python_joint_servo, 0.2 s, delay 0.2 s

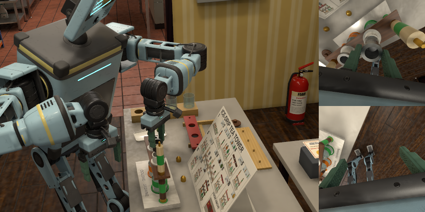R joints 116 58 -85 118 -82 98 -114, 419 -270 317, 0 0 -100, -10 -100 0, 110. L joints 109 17 -90 106 -90 90 -91, 404 15 243, -1 0 -100, 0 -100 0, 42. Torso joints 459. Base. Camera 1175 -930 1055, -55 69 -48, 80 60 -6
right.servo_j([2.023, 1.019, -1.481, 2.063, -1.437, 1.702, -1.989])
right.gripper.move(0.110)
left.servo_j([1.902, 0.301, -1.570, 1.858, -1.577, 1.573, -1.585])
left.gripper.move(0.042)
torso.move(0.459)
base.move(0.000, 0.000, 0.000)

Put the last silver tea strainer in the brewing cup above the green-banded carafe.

left.servo_j([1.852, 0.301, -1.611, 1.855, -1.640, 1.533, -1.588])
left.gripper.move(0.036)
